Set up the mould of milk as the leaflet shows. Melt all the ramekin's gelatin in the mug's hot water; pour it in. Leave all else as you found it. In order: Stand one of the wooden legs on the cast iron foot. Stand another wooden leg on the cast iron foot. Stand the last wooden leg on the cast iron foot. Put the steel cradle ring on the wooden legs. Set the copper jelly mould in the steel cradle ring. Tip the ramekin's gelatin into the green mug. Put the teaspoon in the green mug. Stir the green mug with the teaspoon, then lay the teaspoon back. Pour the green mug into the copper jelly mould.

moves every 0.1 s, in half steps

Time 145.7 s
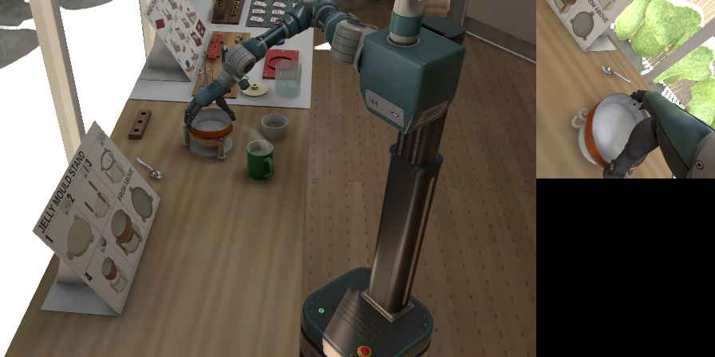C538 R461769656501600500405500469096t517475617i522621616m505616621r487611620l472608600e544701718

Rt499499499i500500499m500501498r500501499l500502499
Rt500498498i500500499m500501498r500501498l500503498
Rt497497498i500501498m500502498r500502499l500503498
Rt497493494i500507494m500510492r501510493l499510491
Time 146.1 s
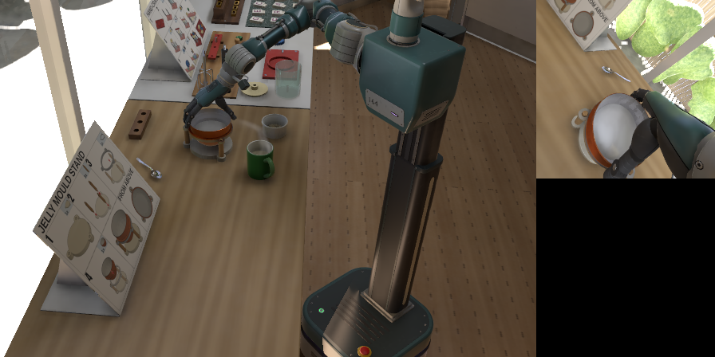C538 R461769656501600500405501469096t515472614i522622613m505619618r487614618l472611598e544701718

Rt498490490i499510491m499514488r501519485l498514486
Rt501493491i499507494m499510491r500515488l498511488
Rt502497496i500502498
Rt501500500
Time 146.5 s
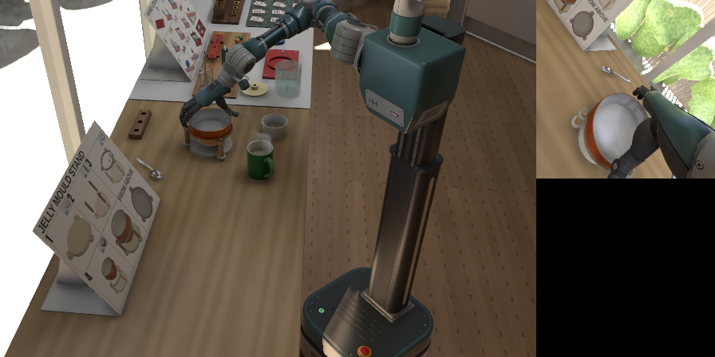C538 R461769656500600500405500469096t515463605i521630606m504631608r487630605l470622587e544701718

Rl499503496
hold
hold
R501478499t500505505i500494505m500494505r500495505l502494507
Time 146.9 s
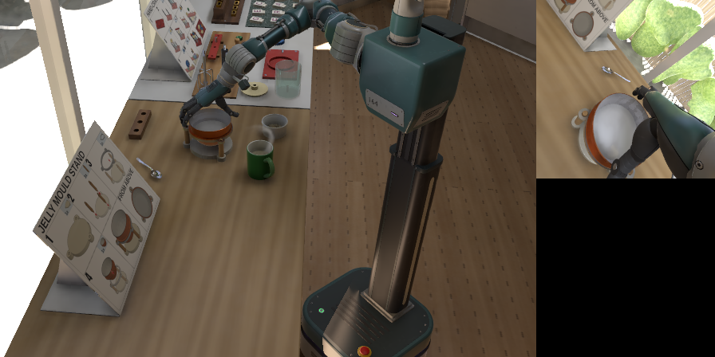C538 R461769656500600500405500469096t515464606i521630607m504630608r487630605l470623586e544701718

R504454496t500511510i500489510m500489510r500489509l502489511
R513430487497494503500t500511509i500488510m500489510r500488510l501493506e521496504
R523422478494486508500t500509506i500491506m500489508r500489508l500495504e532500505
R534434464490476513500t500506503i500493504m500494504r500495504e542504506
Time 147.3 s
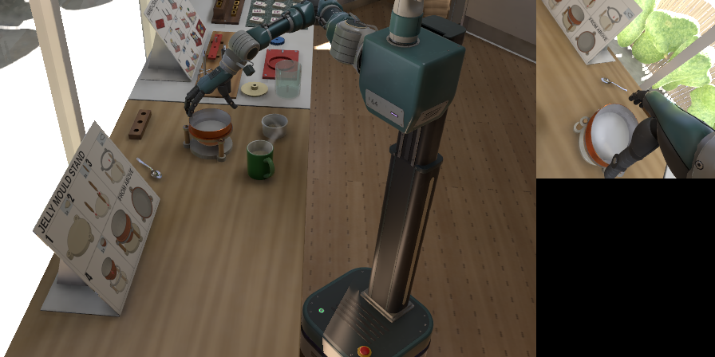C538 R464755653496600497407496463096t515476617i521617618m504617620r487616616l472610598e548700719

R544456454489470514500t500505502m500496502r500497502e545504506
R549472450486466511500t500501501i500495502m500498500e541500505
R551476447484464507500t500494496i500499500m500499500e530494502
R551478444483464500500t500498499i500501500e516490502
